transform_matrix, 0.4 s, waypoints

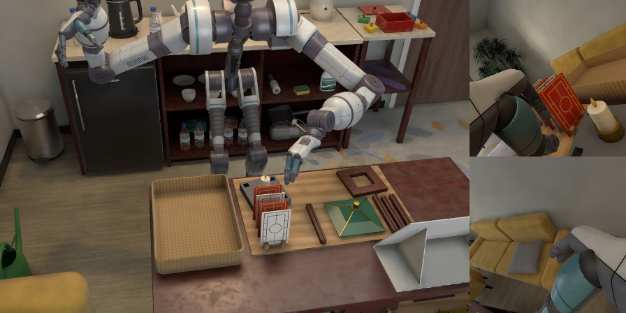R 394 -653 1257, 75 33 -58, 18 -94 -29, 119, tips 21 -14 152, 30 130 154, 6 130 155. L 816 60 911, 35 -29 -89, -69 56 -46, 15, tips 22 -33 153, 23 -83 154, 9 -55 93. Base. Camera 2075 -375 2015, -78 14 -61, 17 99 1
right matrix: 0.636 0.184 0.750 0.394 -0.112 -0.939 0.325 -0.653 0.764 -0.291 -0.576 1.257; gripper: 0.119; thumb: 0.021 -0.014 0.152; index: 0.030 0.130 0.154; middle: 0.006 0.130 0.155
left matrix: -0.629 -0.692 0.353 0.816 -0.777 0.559 -0.288 0.060 0.001 -0.456 -0.890 0.911; gripper: 0.015; thumb: 0.022 -0.033 0.153; index: 0.023 -0.083 0.154; middle: 0.009 -0.055 0.093
base: 0.000 0.000 0.000

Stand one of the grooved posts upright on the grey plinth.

right matrix: 0.636 0.184 0.750 0.394 -0.113 -0.939 0.325 -0.653 0.764 -0.291 -0.576 1.257
left matrix: -0.738 -0.427 0.522 0.835 -0.557 0.822 -0.115 0.088 -0.380 -0.376 -0.845 0.900; index: 0.023 -0.084 0.154
